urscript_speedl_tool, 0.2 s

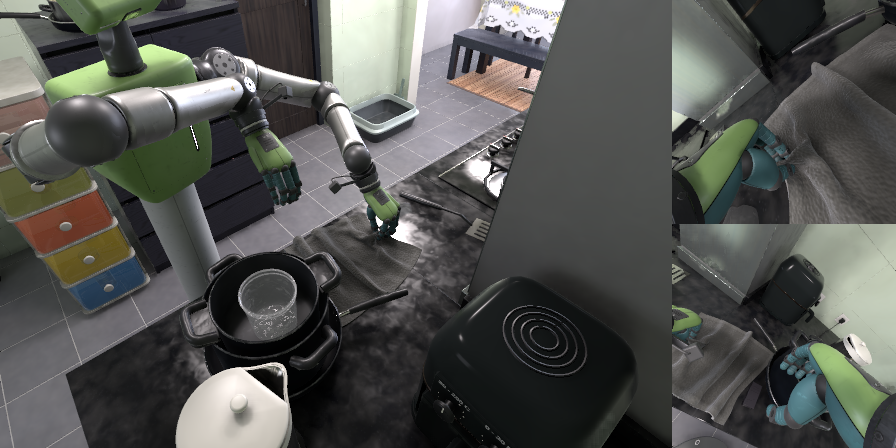R -131 543 689, 0 100 0, 63 0 -77, 56, tips 15 11 124, 21 83 126, 4 82 125, -12 83 122, -28 85 110. L 102 784 778, 0 100 0, -69 0 73, 1, tips 15 -36 125, 22 -52 126, 4 -51 125, -13 -47 122, -28 -49 110. Camera 1659, -2 69 72, 100 3 0

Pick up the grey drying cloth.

speedl(in_tool([0.105, 0.043, 0.140, 0.00, 0.00, 0.00]), a=5) # right
rq_move(106) # right
set_thumb([0.000, 0.000, 0.000]) # right
set_index([0.000, 0.000, 0.000]) # right
set_middle([0.000, 0.000, 0.000]) # right
set_ring([0.000, 0.000, 0.000]) # right
set_little([0.000, 0.000, 0.000]) # right
speedl(in_tool([-0.128, -0.013, -0.014, 0.00, 0.00, 0.06]), a=5) # left
rq_move(255) # left
set_thumb([0.000, 0.000, 0.000]) # left
set_index([0.000, 0.000, 0.000]) # left
set_middle([0.000, 0.000, 0.000]) # left
set_ring([0.000, 0.000, 0.000]) # left
set_little([0.000, 0.000, 0.000]) # left
